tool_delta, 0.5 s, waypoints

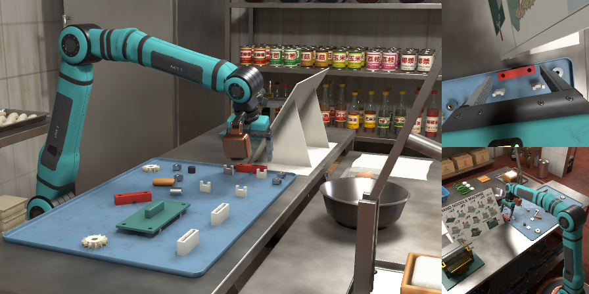R 88 436 1632, 11 95 29, 93 0 -37, 99. Base. Camera 495, 0 25 97, 100 0 0

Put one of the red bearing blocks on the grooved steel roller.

R490499531 B500500500
